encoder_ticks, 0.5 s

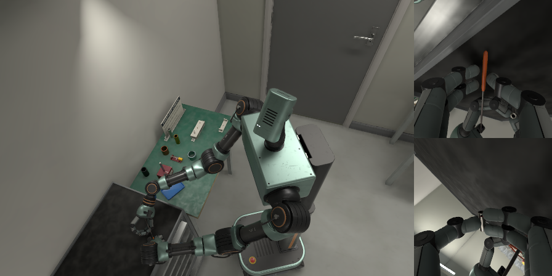R joints 34 -11 51 48 -53 144, 698 36 207, 48 73 -48, -71 0 -71, 2, tips 0 -11 130, 12 8 131, -12 8 132. L joints 36 -6 62 23 -89 -161, 630 78 186, 12 -47 -88, 97 25 0, 9, tips 0 13 146, 12 -13 147, -12 -13 147. Torso joints 868. Base. Camera 292 513 1533, -1 -58 -81, -98 18 -12
2438,1924,2628,2592,1444,3686,2,0,-11,130,12,8,131,-12,8,132,2460,1982,2752,2305,1036,219,9,0,13,146,12,-13,147,-12,-13,147,868,0,0,2048

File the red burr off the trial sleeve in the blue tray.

2438,1924,2628,2592,1444,3685,0,0,-4,126,12,1,127,-12,4,130,2460,1982,2752,2305,1036,219,0,0,9,145,12,-7,146,-12,-7,147,868,0,0,2048
